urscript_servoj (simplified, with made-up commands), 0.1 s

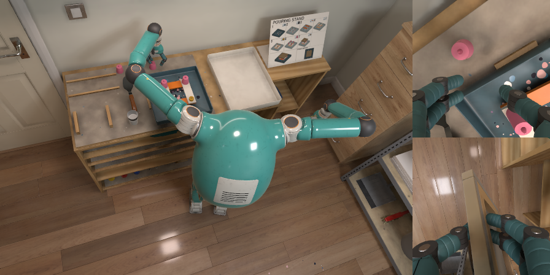R joints 106 118 -123 114 93 -51 -3, 302 -528 -14, 0 0 -100, 96 27 0, 8, tips 0 -13 144, 12 13 145, -12 11 146. L joints 94 81 -70 75 -82 89 -89, 555 439 125, -1 -1 -100, -26 -97 1, 46, tips 0 32 145, 12 -31 146, -12 -31 147. Torso joints 424. Base. Camera -609 282 1476, 46 -10 -88, 3 -99 13
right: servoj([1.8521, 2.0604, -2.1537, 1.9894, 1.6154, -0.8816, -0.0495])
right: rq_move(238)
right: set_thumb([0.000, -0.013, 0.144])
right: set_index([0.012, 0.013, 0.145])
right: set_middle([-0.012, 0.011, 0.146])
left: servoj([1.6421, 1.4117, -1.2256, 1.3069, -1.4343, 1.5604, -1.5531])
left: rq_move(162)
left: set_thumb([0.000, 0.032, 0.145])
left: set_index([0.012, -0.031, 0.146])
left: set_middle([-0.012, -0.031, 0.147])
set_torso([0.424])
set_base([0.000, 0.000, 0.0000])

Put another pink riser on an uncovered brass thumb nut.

right: servoj([1.8522, 2.0629, -2.1528, 1.9922, 1.6116, -0.8814, -0.0470])
right: rq_move(254)
right: set_thumb([0.000, 0.006, 0.135])
right: set_index([0.012, -0.004, 0.138])
right: set_middle([-0.012, -0.002, 0.140])
left: servoj([1.6586, 1.2751, -1.2329, 1.0210, -1.4783, 1.5599, -1.7946])
left: set_middle([-0.012, -0.030, 0.146])
